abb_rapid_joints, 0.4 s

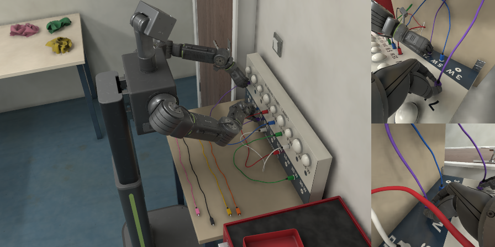R joints 50 -8 -87 50 18 -29 -23, 565 168 57, 72 -11 -69, -1 99 -17, 6, tips 18 26 104, 14 52 106, 6 38 53, -8 36 47, -18 35 43. L joints 30 60 -43 99 63 -45 -86, 563 322 172, 72 29 -63, 0 91 42, 7, tips 15 -26 104, 13 -53 106, 5 -38 53, -8 -36 47, -18 -35 43. Torso joints 846. Base. Camera -54 -1282 1440, 13 73 -67, 97 -23 -6
T_ROB_R: MoveAbsJ [50.0,-8.2,-87.1,49.5,18.0,-28.8,-22.7], vmax, fine, tool0;
T_ROB_R: g_MoveTo 6.1;
T_ROB_R: Set_thumb [17.7,26.3,104.0];
T_ROB_R: Set_index [13.5,52.3,105.5];
T_ROB_R: Set_middle [5.7,37.8,53.1];
T_ROB_R: Set_ring [-8.5,36.3,46.9];
T_ROB_R: Set_little [-18.4,35.1,43.0];
T_ROB_L: MoveAbsJ [30.5,60.3,-43.3,99.1,63.4,-44.8,-86.4], vmax, fine, tool0;
T_ROB_L: g_MoveTo 6.7;
T_ROB_L: Set_thumb [15.5,-25.9,104.5];
T_ROB_L: Set_index [13.0,-52.6,105.6];
T_ROB_L: Set_middle [5.3,-37.8,52.5];
T_ROB_L: Set_ring [-8.1,-35.6,46.9];
T_ROB_L: Set_little [-18.3,-35.4,42.5];
Set_torso [845.5];
Set_base [0.0,0.0,0.0];

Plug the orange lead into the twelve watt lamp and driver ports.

T_ROB_R: MoveAbsJ [49.2,-3.9,-85.8,63.8,13.9,-38.6,-19.2], vmax, fine, tool0;
T_ROB_R: g_MoveTo 14.3;
T_ROB_R: Set_thumb [13.7,20.3,104.0];
T_ROB_R: Set_index [12.5,57.3,105.5];
T_ROB_R: Set_middle [5.7,38.0,59.3];
T_ROB_R: Set_ring [-8.4,34.4,50.8];
T_ROB_R: Set_little [-18.5,34.0,45.9];
T_ROB_L: MoveAbsJ [28.1,65.1,-41.9,108.5,60.8,-46.2,-79.0], vmax, fine, tool0;
T_ROB_L: g_MoveTo 14.3;
T_ROB_L: Set_thumb [13.1,-21.0,104.5];
T_ROB_L: Set_index [13.1,-56.7,105.6];
T_ROB_L: Set_middle [5.3,-37.8,58.5];
T_ROB_L: Set_ring [-8.0,-34.3,52.1];
T_ROB_L: Set_little [-18.4,-33.1,46.7];
Set_base [-0.5,0.0,0.1];
